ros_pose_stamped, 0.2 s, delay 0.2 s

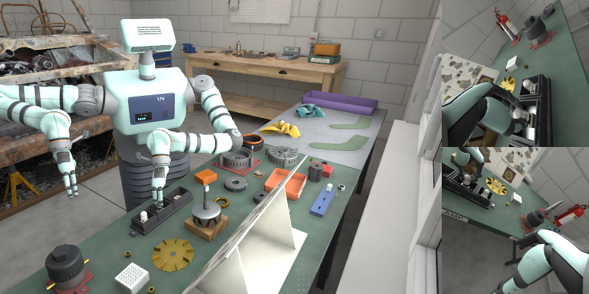R 374 -321 113, -12 0 -99, 99 0 -12, 81, tips 13 -10 103, 18 89 104, 3 90 105. L 495 -79 55, 3 -1 -100, -96 28 -3, 12, tips 12 -27 104, 20 -52 105, 5 -51 106. Base. Camera 1235 -213 606, -81 39 -43, 43 90 1
right_pose: {position: {x: 0.3743, y: -0.3211, z: 0.1135}, orientation: {x: -0.705, y: -0.706, z: 0.042, w: 0.044}}
right_gripper: {position: 0.0806}
right_thumb: {thumb_x: 0.0126, thumb_y: -0.0104, thumb_z: 0.1033}
right_index: {index_x: 0.0178, index_y: 0.0890, index_z: 0.1043}
right_middle: {middle_x: 0.0034, middle_y: 0.0896, middle_z: 0.1053}
left_pose: {position: {x: 0.4949, y: -0.0793, z: 0.0554}, orientation: {x: -0.602, y: 0.799, z: -0.014, w: 0.010}}
left_gripper: {position: 0.0120}
left_thumb: {thumb_x: 0.0121, thumb_y: -0.0268, thumb_z: 0.1042}
left_index: {index_x: 0.0196, index_y: -0.0517, index_z: 0.1049}
left_middle: {middle_x: 0.0051, middle_y: -0.0510, middle_z: 0.1056}
base: {forward: 0.0000, left: 0.0000, turn_left: 0.000}

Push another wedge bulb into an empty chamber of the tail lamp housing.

right_pose: {position: {x: 0.3744, y: -0.3211, z: 0.1135}, orientation: {x: -0.705, y: -0.706, z: 0.043, w: 0.044}}
left_pose: {position: {x: 0.4952, y: -0.0794, z: 0.0489}, orientation: {x: -0.602, y: 0.799, z: -0.013, w: 0.010}}
left_gripper: {position: 0.0005}
left_thumb: {thumb_x: 0.0138, thumb_y: -0.0435, thumb_z: 0.0982}
left_index: {index_x: 0.0182, index_y: -0.0436, index_z: 0.1020}
left_middle: {middle_x: 0.0054, middle_y: -0.0419, middle_z: 0.1016}
base: {forward: 0.0001, left: 0.0000, turn_left: 0.000}
